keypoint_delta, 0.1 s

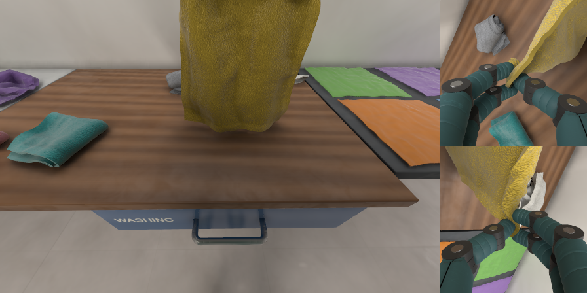R 141 -22 307, -4 83 56, -39 -53 75, 0, tips 0 -7 147, 12 7 148, -12 5 147. L -59 -24 292, -2 84 54, 51 47 -71, 0, tips 0 8 145, 12 -7 148, -12 -2 147. Base. Head 0 45. Camera 1034, 0 71 71, 100 0 0

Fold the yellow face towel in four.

R481488499505496505504496504t500520490i500484492m500486493 L478487504501494509503493509t500483492i500515493m500513493
